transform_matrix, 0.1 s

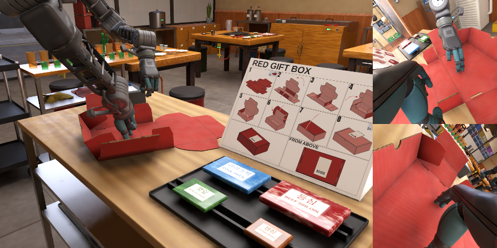R 211 -283 834, 23 2 -97, 2 100 2, 96, tips 15 -14 122, 24 105 124, 6 106 125, -10 41 66. L 293 -103 925, -12 -2 -99, -15 99 0, 28, tips 16 -17 107, 16 -77 107, 6 -44 74, -10 -40 66. Base. Camera 156 -1242 1262, 23 90 -37, 97 -25 -1
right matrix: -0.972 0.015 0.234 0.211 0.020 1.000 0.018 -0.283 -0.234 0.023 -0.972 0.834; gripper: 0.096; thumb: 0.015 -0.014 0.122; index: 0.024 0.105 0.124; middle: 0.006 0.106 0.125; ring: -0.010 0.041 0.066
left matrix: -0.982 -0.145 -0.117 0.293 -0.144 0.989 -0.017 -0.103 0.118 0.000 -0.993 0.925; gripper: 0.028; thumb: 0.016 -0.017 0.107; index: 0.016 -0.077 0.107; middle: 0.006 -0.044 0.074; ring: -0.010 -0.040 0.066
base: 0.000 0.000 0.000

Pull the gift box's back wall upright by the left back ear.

right matrix: -0.971 0.014 0.238 0.208 0.016 1.000 0.005 -0.285 -0.237 0.008 -0.971 0.821; gripper: 0.089; thumb: 0.018 -0.009 0.122; index: 0.026 0.091 0.128
left matrix: -0.975 -0.149 -0.167 0.301 -0.151 0.988 0.000 -0.110 0.165 0.025 -0.986 0.914; thumb: 0.016 -0.018 0.106; ring: -0.010 -0.040 0.065
